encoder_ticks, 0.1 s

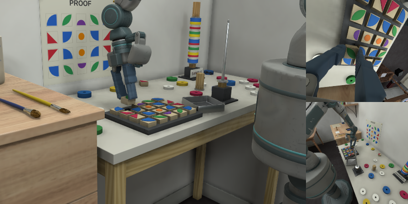R joints -20 52 94 10 50 -70, 515 208 67, -29 4 -96, -95 13 29, 32. Torso joints 229. Base. Camera -150 1013 348, 56 -78 -28, -80 -59 4
1826,2638,3117,2166,2613,1248,32,229,0,0,2048

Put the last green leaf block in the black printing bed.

1827,2647,3114,2168,2606,1250,0,229,0,0,2048
